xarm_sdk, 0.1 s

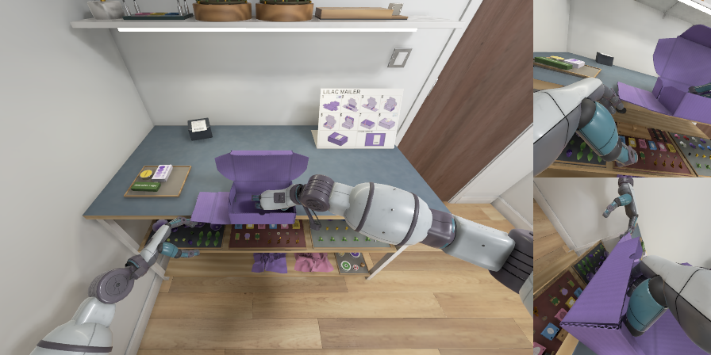R 660 -15 844, 59 8 -80, -5 100 6, 56, tips 21 20 153, 30 96 154, 6 96 155. L 537 271 796, 36 -71 -61, -93 -27 -23, 90, tips 21 -3 153, 30 -113 155, 6 -113 155. Base. Head 0 45. Camera 192 1 1447, 71 0 -70, 0 -100 0
right.set_servo_cartesian([659.6, -14.9, 844.3, 175.4, 36.2, -179.8])
right.set_gripper_position(399)
right.move_thumb(20.8, 19.8, 153.1)
right.move_index(29.9, 95.9, 154.2)
right.move_middle(5.7, 96.2, 154.7)
left.set_servo_cartesian([536.8, 270.6, 795.5, -159.5, -49.7, -89.6])
left.set_gripper_position(639)
left.move_thumb(21.0, -3.1, 153.5)
left.move_index(29.9, -112.9, 155.0)
left.move_middle(5.7, -113.0, 154.5)
base.move(0.0, 0.0, 0.0)
head.move(0.1, 44.9)

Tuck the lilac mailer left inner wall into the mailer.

right.set_servo_cartesian([661.3, -19.1, 821.8, 177.1, 35.2, -178.7])
right.set_gripper_position(289)
right.move_thumb(29.6, 22.1, 153.9)
right.move_index(32.9, 88.9, 155.2)
right.move_middle(5.7, 96.4, 154.7)
left.set_servo_cartesian([545.3, 262.1, 832.2, -157.9, -47.7, -89.7])
left.set_gripper_position(638)
left.move_thumb(21.1, -2.9, 153.5)
left.move_index(30.0, -112.4, 154.7)
left.move_middle(5.7, -113.6, 154.5)
head.move(0.0, 44.9)
